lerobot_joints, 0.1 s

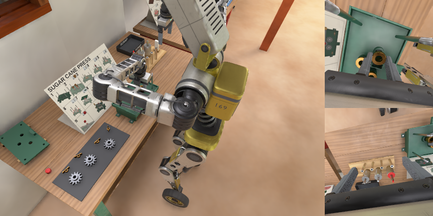R joints 142 76 -124 123 -72 97 -132, 330 -319 306, 0 0 -100, 5 100 0, 110. L joints 93 6 -108 98 -90 64 1, 360 -70 121, 0 -14 -99, -100 1 0, 32. Torso joints 453. Base. Camera -20 646 975, 20 -58 -79, -92 -38 5
{"right_j1.pos": 141.7, "right_j2.pos": 75.8, "right_j3.pos": -124.5, "right_j4.pos": 122.9, "right_j5.pos": -71.6, "right_j6.pos": 97.2, "right_j7.pos": -132.4, "right_grip.pos": 100, "left_j1.pos": 93.0, "left_j2.pos": 5.6, "left_j3.pos": -108.5, "left_j4.pos": 98.0, "left_j5.pos": -90.0, "left_j6.pos": 63.6, "left_j7.pos": 1.4, "left_grip.pos": 29, "t1.pos": 453.2, "forward.pos": 0.0, "left.pos": 0.0, "turn_left.pos": 0.0}

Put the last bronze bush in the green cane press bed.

{"right_j1.pos": 141.7, "right_j2.pos": 75.8, "right_j3.pos": -124.5, "right_j4.pos": 122.9, "right_j5.pos": -71.6, "right_j6.pos": 97.2, "right_j7.pos": -132.4, "right_grip.pos": 100, "left_j1.pos": 92.5, "left_j2.pos": 5.5, "left_j3.pos": -108.9, "left_j4.pos": 97.7, "left_j5.pos": -90.5, "left_j6.pos": 63.2, "left_j7.pos": 1.4, "left_grip.pos": 0, "t1.pos": 453.3, "forward.pos": 0.0, "left.pos": 0.0, "turn_left.pos": 0.0}
